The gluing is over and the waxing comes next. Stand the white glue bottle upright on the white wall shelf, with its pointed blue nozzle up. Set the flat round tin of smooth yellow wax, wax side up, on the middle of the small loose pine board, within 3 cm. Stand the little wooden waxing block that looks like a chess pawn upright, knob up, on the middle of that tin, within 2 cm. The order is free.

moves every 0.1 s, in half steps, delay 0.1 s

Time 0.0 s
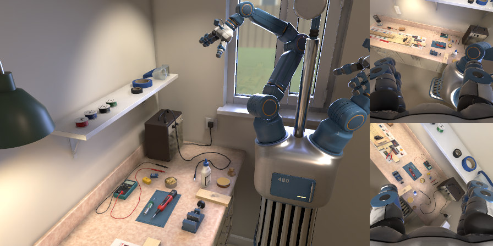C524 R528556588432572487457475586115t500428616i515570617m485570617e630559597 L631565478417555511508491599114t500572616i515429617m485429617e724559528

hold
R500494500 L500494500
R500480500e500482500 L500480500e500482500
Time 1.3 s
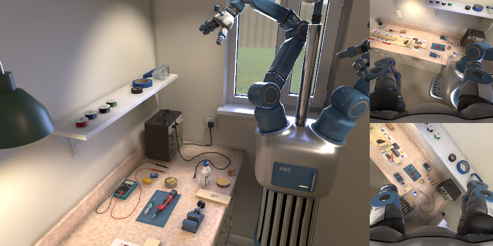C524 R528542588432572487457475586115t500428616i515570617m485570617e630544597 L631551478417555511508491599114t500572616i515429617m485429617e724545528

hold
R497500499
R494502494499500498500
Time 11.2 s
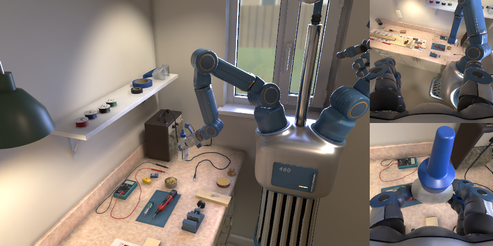C524 R491671567435563543555500584058t500460616i515541617m485540617e518560548 L630551478417555511508491599114t500572616i515429617m485429617e724545528

R437416477
R440412480
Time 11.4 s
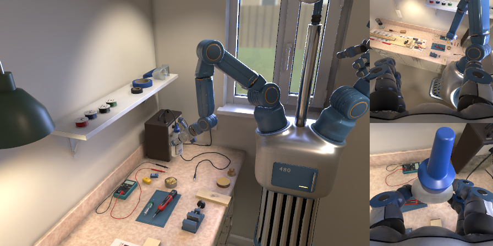C524 R483662564436563543556500583058t500460616i516541617m485540617e525552551 L630551478417555511508491599114t500572616i515429617m485429617e724545528

R446408484
R453404491
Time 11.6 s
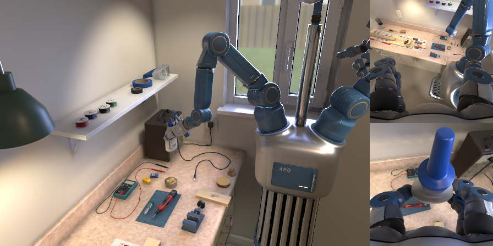C524 R477653561436563543556500583058t500460616i516541617m485540617e531545554 L630551478417555511508491599114t500572616i515429617m485429617e724545528

R458402495501502502500
R466398501
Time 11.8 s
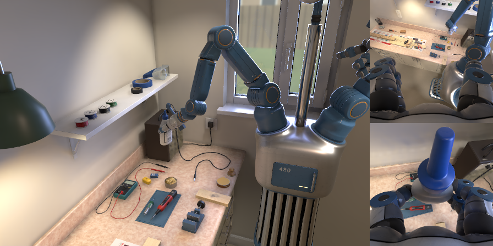C524 R471642560436563543556500583058t500460616i516541617m485540617e537540558 L630551478417555511508491599114t500572616i515429617m485429617e724545528

R472396505
R480396511
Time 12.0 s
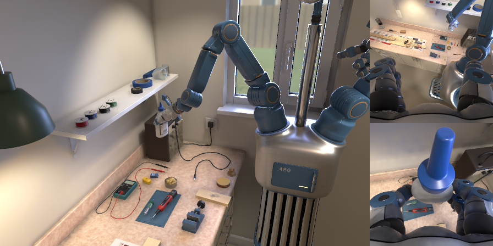C524 R467631560436563544557500582058t500460616i516541617m485540617e542536562 L630551478417555511508491599114t500572616i515429617m485429617e724545528

R491394516
R500394523500502500500
